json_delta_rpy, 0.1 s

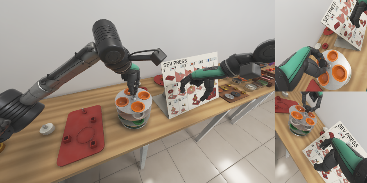R 446 -236 177, 0 0 -100, 70 72 0, 64, tips 15 8 125, 23 86 125, 6 86 126, -10 40 66, -22 39 59. L 451 18 201, 1 0 -100, -97 24 -1, 27, tips 16 -26 124, 24 -67 125, 6 -68 125, -10 -43 56, -22 -42 51. Base. Head 0 32. Camera 148 0 437, 77 0 -64, 0 -100 0

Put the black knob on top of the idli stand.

{"left": {"position": {"x": -0.1, "y": -0.4, "z": -3.3}, "rotation": {"roll": 0.0, "pitch": 0.5, "yaw": 0.0}, "grip": 0.12}}
